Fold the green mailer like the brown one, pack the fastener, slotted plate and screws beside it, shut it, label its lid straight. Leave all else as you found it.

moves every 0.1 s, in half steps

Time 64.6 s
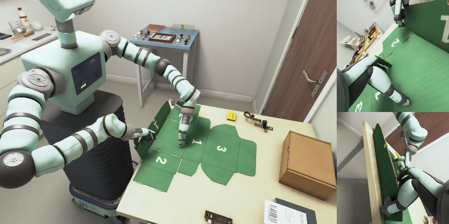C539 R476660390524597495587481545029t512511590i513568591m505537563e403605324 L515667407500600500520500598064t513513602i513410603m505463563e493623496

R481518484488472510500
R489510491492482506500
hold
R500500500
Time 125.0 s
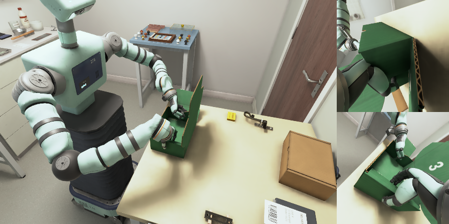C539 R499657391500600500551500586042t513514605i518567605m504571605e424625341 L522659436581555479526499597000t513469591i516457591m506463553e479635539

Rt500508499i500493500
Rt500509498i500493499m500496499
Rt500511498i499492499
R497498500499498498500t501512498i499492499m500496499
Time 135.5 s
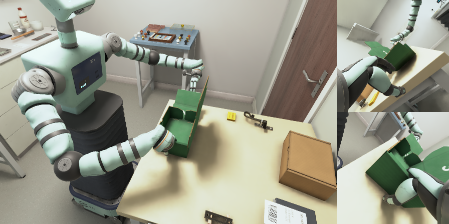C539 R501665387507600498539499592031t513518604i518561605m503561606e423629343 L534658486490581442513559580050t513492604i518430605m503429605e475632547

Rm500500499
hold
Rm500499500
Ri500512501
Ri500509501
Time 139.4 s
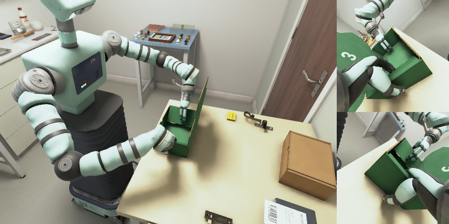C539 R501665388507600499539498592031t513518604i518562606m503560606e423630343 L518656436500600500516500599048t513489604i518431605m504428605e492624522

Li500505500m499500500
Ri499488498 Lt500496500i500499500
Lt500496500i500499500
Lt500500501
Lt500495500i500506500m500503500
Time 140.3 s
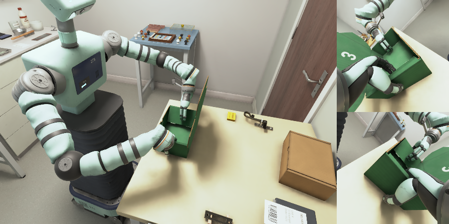C539 R501665388507600499539498592030t513518604i518561605m503560606e423630343 L518656436500600500516500599040t513484604i518434605m503430605e492624522

Lt501490498i500506499m500504499
L500498497t501490498i500507499m500504499
L500498500499502498500t500490498i500508499m500505500
L501498502500504497500t500490498i500509499m500505500
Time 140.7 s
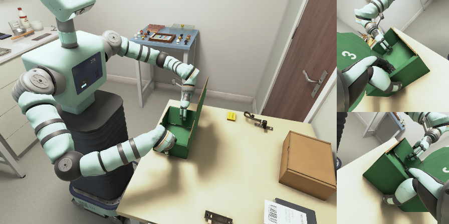C539 R501666388507600499539498592028t513518604i518558605m503560606e423630343 L518657436500600500517500599030t513478604i518437605m503434605e492624522

Ri499492498 L501498504500504497500t500490498i499509499m500505500
Ri500493498 L501498504500504497500t500490497i499510498m500505499
L503498503500504497500t500489497i499511498m500505499
Ri500499500 L503498503500504497500t500490497i500511498m500505499
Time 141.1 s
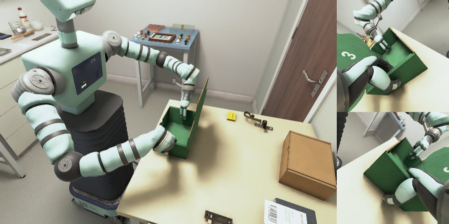C539 R501666388507600499539499592024t513518604i517551603m503559604e423630343 L519657437502600500520500598020t513473602i517442605m503438604e492624523

Ri500503501m500502501 L501498504500504497500t500489497i500511497m500505499
Ri500506502m500503502 L501498504500504497500t500489497i500512497
Ri500508503 L502498506500504497500t500488496i500513496m500505499
Ri500510503m500503502 L504500507499504498500t500487496i500514496m501506499
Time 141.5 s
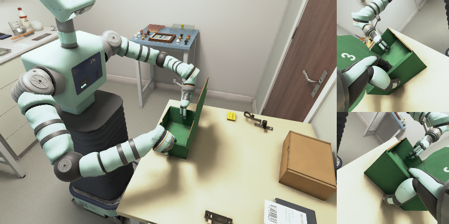C539 R501666387507600498539499592025t513518604i517551603m503560604e423630343 L519657438505600499523500597017t514470603i518442605m503440604e491624523

Ri500511503m500503502 L502500509499504498500t500486495i499516495
Ri501512503m500503502 L503500510500504497500i499517495m500507498
Ri501514503 L503502510500504497500t500486494i499518494m500508497
Ri501514503 L503502510t500485494i500519494
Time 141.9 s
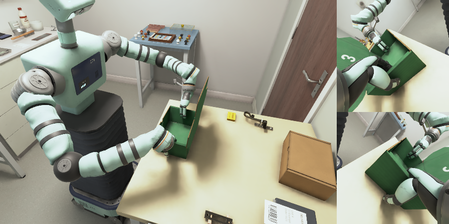C539 R501666387507600498539499592027t513518604i517554604m504562605e423630343 L519657438506600498526501597016t514469603i517442605m503440604e491624524

Ri501515502 Lm500509497
Ri501516502m500500501 L502502506502500499500t500484493i500520493
Ri501516502m500499501 Lt501483492i499521493
Ri501513502m500499501 Lt501481492m501509497
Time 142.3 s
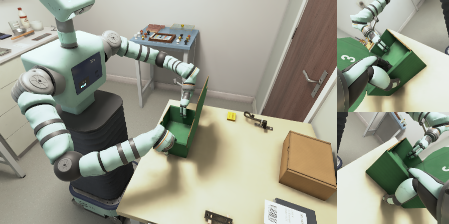C539 R501665388507600498539499592031t513518604i518562605m504562606e423629343 L519657439507600498526500597015t514470603i518443605m503441604e491624524

Ri501511501 Lt501480491i499521492
Rm500499500 L501502502t501478490
Ri501506500 L501502502497500503500
Ri500503500 L503500503488500505500t501476489i498521492m500509497
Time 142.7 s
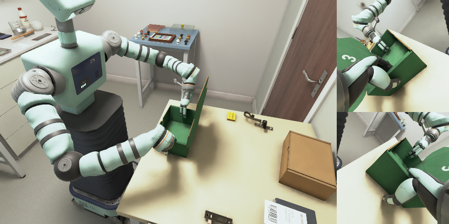C539 R501665388507600498539499592034t513518604i518569606m504561606e423630343 L520657439505600495525503597015t514470603i519444605m504442604e491625525

Ri500500501m500499499 L501500504481502506500t501476488i498522491
Ri500497501 L501500504478502508500t502474487i498524490m500512496
Ri500496501 L501498502482500507500t502473487i499525490
Ri500494500m500501500 L500498500490500503500t502473486i496524489m500512495
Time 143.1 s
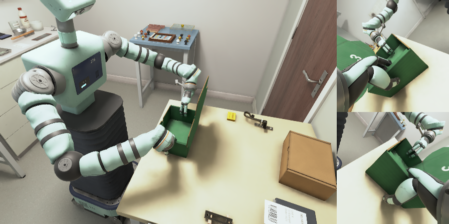C539 R501665388507600499539498592033t513518604i518569606m504560605e423630343 L520657440501598483525517595008t514468602i525449604m504446604e488629527

Ri500493500 Lt502471485i492521490m500511496
Ri500492500 Lt503472485i494519491
Ri500491500 L499498496498500501500i497520490
Ri500490499 Li498521490
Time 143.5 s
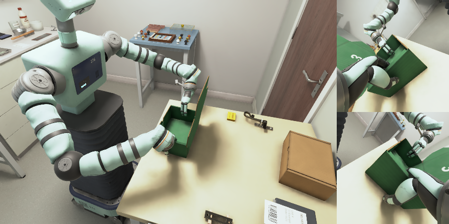C539 R501665388507600499539498592033t513518604i518567606m504561605e423630343 L520657440500598480525519595004t512465602i517450604m503448603e487630528

Ri500489499 Li498521489
Ri500488498 L499500493506500498500t504478489i500518492m501507497
Ri500487498 L499504493516500494500t504482491i499516493m501506497
Ri500487498 L498508494522500492500t504485493i500514494m501505498
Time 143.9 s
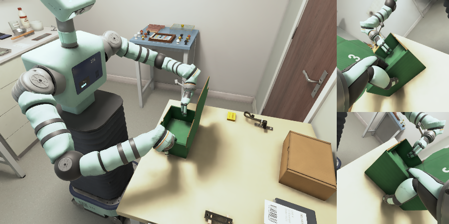C539 R501665388507600499539498592032t513518604i518565606m504561605e423630343 L520657440502599485526514596004t510465602i514450604m504448603e488628527

Ri500487498 L499512496525500492500t505487494i502513495m500505498
Ri500486498 L499518496519500494500t505488496i501512496m500504499
Ri500485498 L499524498510500497500t505488496i500511496
Ri500487498 L499530498t504486495i501510497m500502500
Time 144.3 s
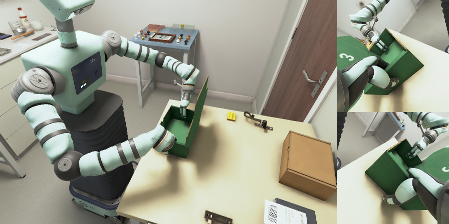C539 R501666388507600499540498592030t513518604i517561605m504561605e423630343 L520659439507600497526501597005t511467603i517451604m504448603e491625524

L500532500t504485494i501509497
L500530500t503486494
Ri501489498 L499530498
L499526498
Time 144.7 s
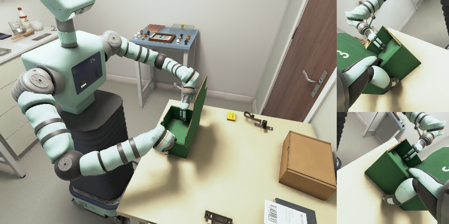C539 R501666388507600499539498592030t513518604i517560605m504561605e423630343 L520663439507600497526501597005t511466602i518450604m504448604e490627524

Lt503488495
hold
hold
R499508496498500501500i500494500 L502504499t502494498i499504499m500501500
